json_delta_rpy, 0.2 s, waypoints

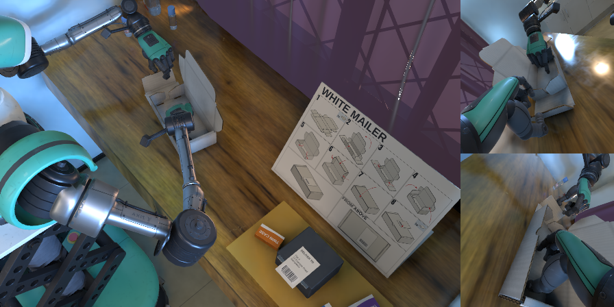R 476 -90 16, 24 -7 -97, 37 93 3, 46, tips 8 3 123, 13 83 125, 6 44 73, -10 40 65, -21 40 58. L 556 98 48, -2 -29 -96, 10 95 -29, 23, tips 17 -23 104, 16 -77 107, 6 -44 74, -10 -40 66, -21 -39 60. Base. Camera -26 -786 1185, 39 39 -84, 71 -71 0

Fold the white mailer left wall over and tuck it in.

{"right": {"position": {"x": -1.1, "y": -2.5, "z": -20.9}, "rotation": {"roll": 0.6, "pitch": 1.2, "yaw": 0.2}, "grip": 0.44, "thumb": {"thumb_x": 6.9, "thumb_y": 4.8, "thumb_z": 1.1}, "index": {"index_x": 2.0, "index_y": 2.9, "index_z": 0.6}, "middle": {"middle_x": 0.0, "middle_y": 0.0, "middle_z": 0.1}, "ring": {"ring_x": -0.1, "ring_y": -0.1, "ring_z": 0.0}, "little": {"little_x": 0.9, "little_y": 0.2, "little_z": -0.7}}, "left": {"position": {"x": 1.3, "y": -1.8, "z": -4.6}, "rotation": {"roll": -0.2, "pitch": 0.4, "yaw": 0.0}, "grip": 0.29, "thumb": {"thumb_x": 1.0, "thumb_y": 6.0, "thumb_z": 2.0}, "index": {"index_x": 0.0, "index_y": 0.3, "index_z": 0.0}, "middle": {"middle_x": 0.0, "middle_y": 0.0, "middle_z": 0.1}, "ring": {"ring_x": -0.1, "ring_y": 0.0, "ring_z": -0.8}, "little": {"little_x": 0.1, "little_y": -0.1, "little_z": 0.0}}, "base": {"forward": 0.0, "left": 0.1, "turn_left": 0.0}}
